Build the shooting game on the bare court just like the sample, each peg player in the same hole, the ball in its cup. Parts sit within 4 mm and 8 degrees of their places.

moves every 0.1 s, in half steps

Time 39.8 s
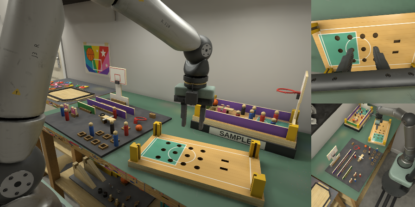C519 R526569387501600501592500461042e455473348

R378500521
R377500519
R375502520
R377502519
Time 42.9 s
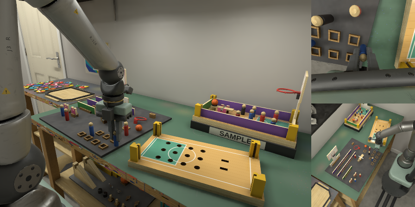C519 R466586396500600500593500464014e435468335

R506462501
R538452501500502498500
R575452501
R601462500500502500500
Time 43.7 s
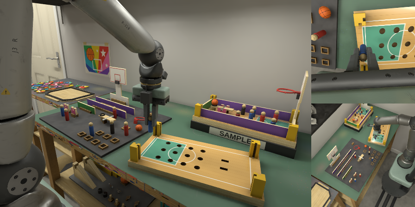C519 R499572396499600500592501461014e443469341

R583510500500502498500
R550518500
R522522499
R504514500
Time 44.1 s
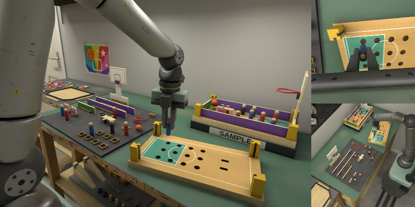C519 R511575396500600500592500461014e450472348

R500506500
hold
hold
R498518500
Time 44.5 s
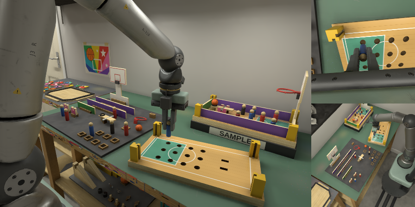C519 R512576396500600500592500461014e450472348

R498534502
R500530502
R500518500
R500512500
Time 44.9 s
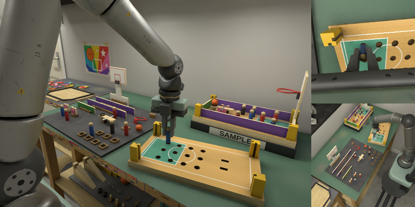C519 R511582396500600500592500461014e452473350

R500512500
R500516498
R500520500e502504516
R500516500
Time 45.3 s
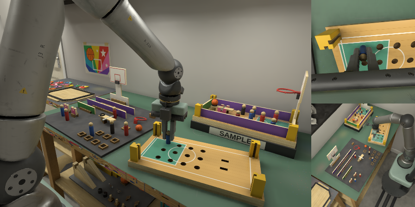C519 R512585396500600500592500461014e453473352

hold
hold
R500502500500500500517
hold
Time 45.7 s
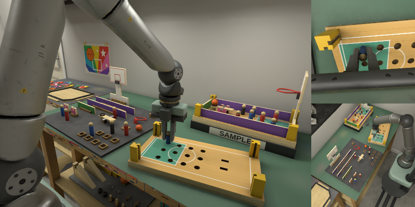C519 R511586396500600500592500461030e453474353

hold
hold
R500496500
R500478500
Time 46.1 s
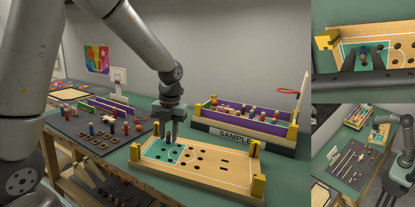C519 R511585396500600500592500461031e453474353

R498456500
R483432508
R464420519
R430444533500498500500
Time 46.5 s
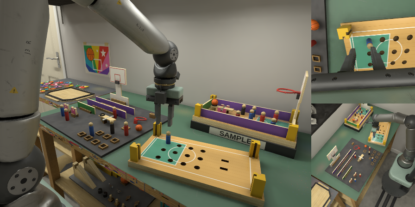C519 R506571399500600501592500461031e447471347

R401478547
R388494554498498500500
R388500554
R399512547500498502500
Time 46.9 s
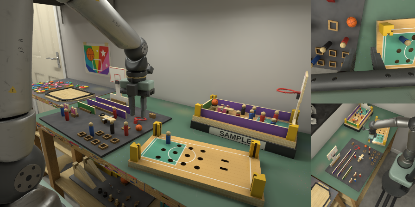C519 R484570409501600500592499462031e440469343

R418520538
R451526524500498502500
R481528510
R498518502
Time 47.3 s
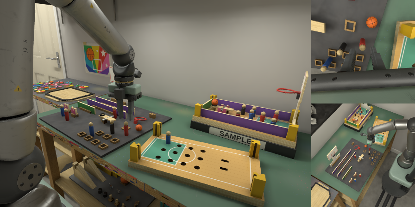C519 R473575415500600500593500463031e439469345

hold
hold
R500512500
R498526502
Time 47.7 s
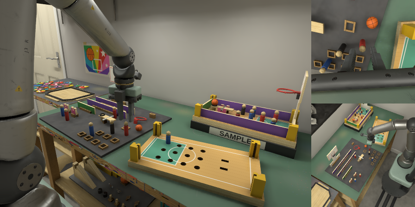C519 R473576415500600500593500463031e439470346

R496538502
R498542500
R500534500
R500522500
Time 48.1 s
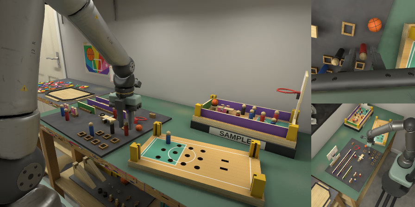C519 R472585415500600500593500463031e441471351

R500510500
hold
R500500500
hold
R500500500500500498468
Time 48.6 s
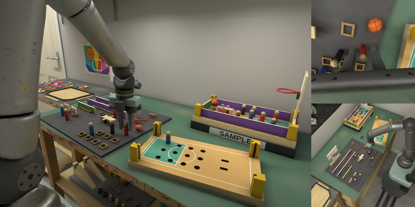C519 R472586415500600500593500463031e441471352

hold
hold
hold
R500496500
R500478500
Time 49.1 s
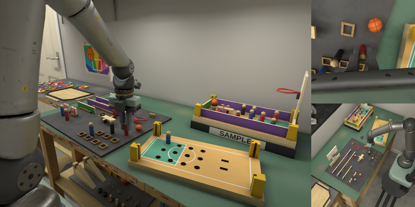C519 R472586415500600500593500463014e441471351

R505458493
R528450464
R552454431500502502500
R568464411
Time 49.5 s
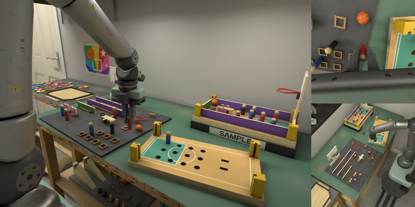C519 R478576407500600500593500463014e439469342

R573476404498502500500
R574486402
R573490406500502498500
R566498415
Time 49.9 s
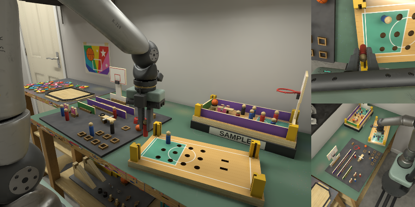C519 R494572387500600500592500461014e438468333

R555508427498502500500
R535520453498502500500
R516524480
R503516496
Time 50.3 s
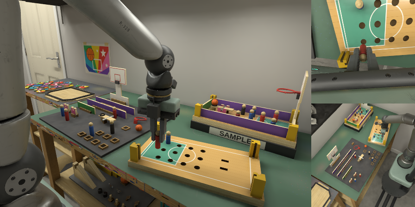C519 R502575376500600500592500460014e439468333

hold
hold
hold
R500518500
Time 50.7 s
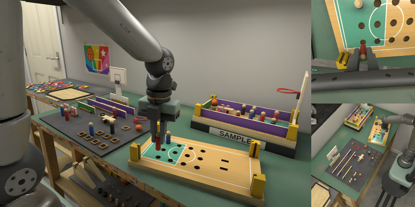C519 R502576376500600500592500460014e440468333

R500532500
R500530500
R500518500
R500514500
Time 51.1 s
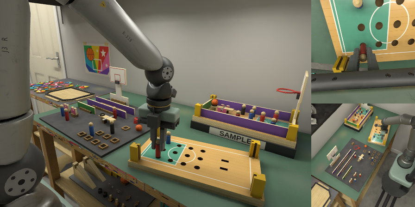C519 R503582376500600500592500460014e442468336

R500512500
R500516500
R500520500
R500518498
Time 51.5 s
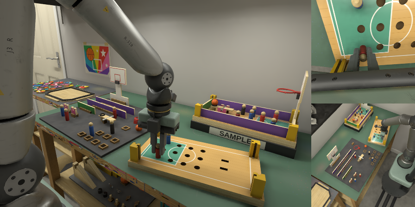C519 R503586376500600500592500460014e444469338

hold
hold
R500500498498500500518
hold
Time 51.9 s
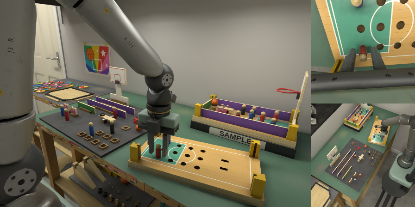C519 R502586375500600500592500460032e444469339

R500500500500500500500
hold
R500490500
R500474502
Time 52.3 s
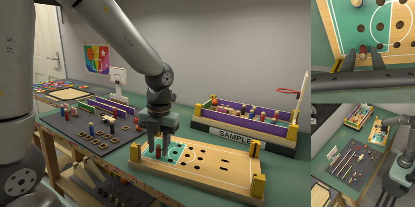C519 R502585375500600500592500460032e444469338

R493454509
R480434521
R460436537
R440454556500498500500
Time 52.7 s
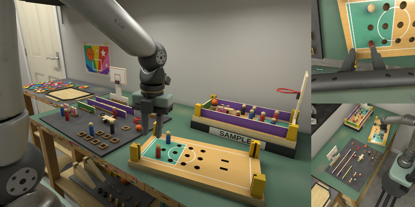C519 R496572382500600500592500460032e438468332

R426476572
R421490576
R419496579
R419498579500498502500
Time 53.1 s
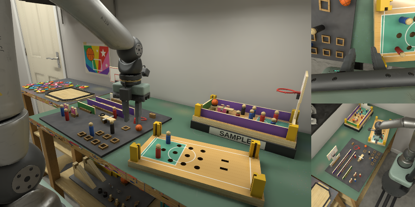C519 R481570396500600499592499461032e435467332

R419502577
R423504576502498500500
R430510569502498500500
R439518558
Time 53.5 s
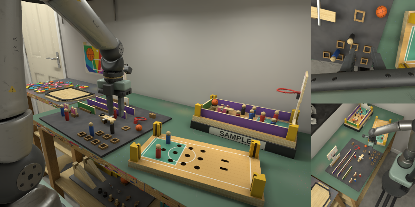C519 R464570413501600500593499463032e435468339

R457524540
R480524519
R495518507
R500508502
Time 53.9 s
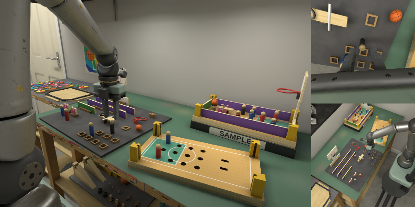C519 R458575418500600500593500463032e436469344

hold
hold
hold
R500514502
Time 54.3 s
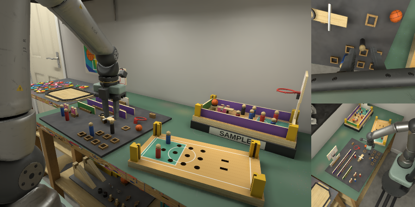C519 R458576418500600500593500463032e436469344

R498526502
R498538502
R498540500500498500500
R500534500
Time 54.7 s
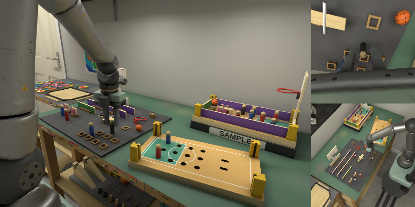C519 R458584419500600500593500464032e438470349

R500524500
hold
hold
R500500500
hold
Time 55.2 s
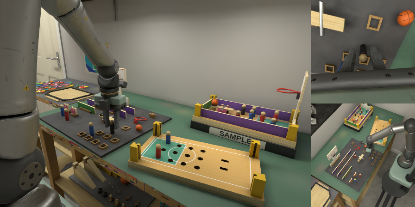C519 R458586419500600500593500464032e438471351

R500500500500500500468
hold
hold
hold
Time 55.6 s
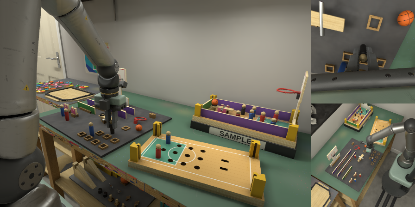C519 R458586419500600500593500464014e438471351

R500496500
R500480500
R507460495
R535452473
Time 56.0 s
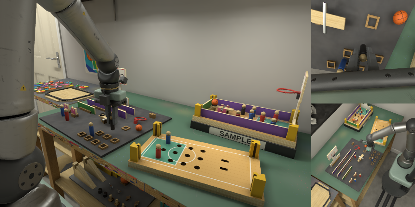C519 R460580418500600500593500464014e437470348

R568456449500502500500
R586470433
R596482426
R600490425498502500500
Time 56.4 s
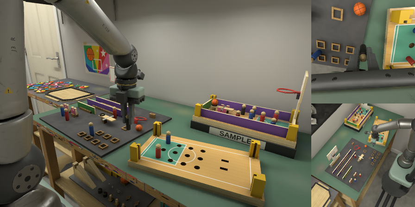C519 R479574403500600500593501463014e437468338

R601492423
R601492423
R599490423500502498500
R600492425
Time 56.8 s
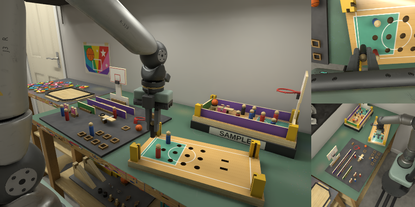C519 R501572386500600500592501461014e440468336

R602492425
R598494425
R592498430500502498500
R583506437
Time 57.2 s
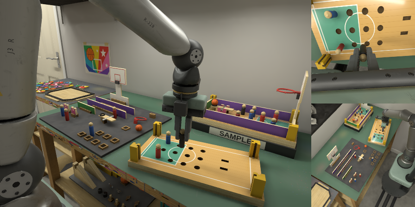C519 R522571370500600500592500461014e447469339

R570514447
R544522466
R518524486
R506514497
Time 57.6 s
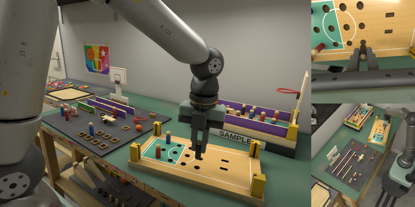C519 R530575364500600500592500461014e454471342

hold
R500502500
hold
R498504500
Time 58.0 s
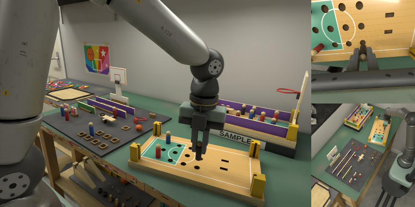C519 R530576364500600500592500461014e455472342

R498518500e504504514
R498532500
R500528502
R500518500
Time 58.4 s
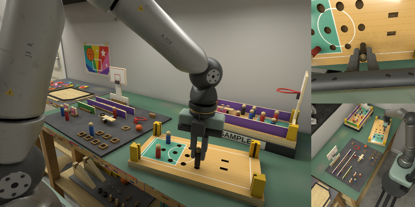C519 R530581364500600500592500460014e457473345

R500514500
R500512500
R500516500
R500520500
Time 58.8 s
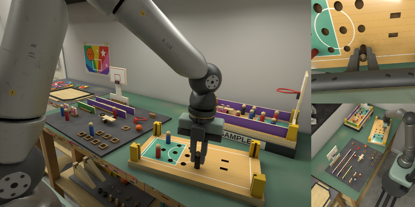C519 R530585364500600500592500461014e458473346

R500514500
hold
hold
R500502500500500500517
hold
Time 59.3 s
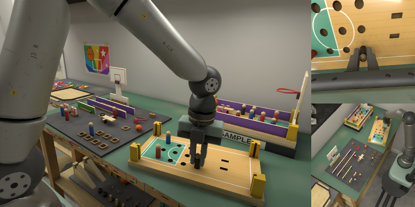C519 R530586364500600500592500461023e459474347

hold
hold
R500488500
R500472500
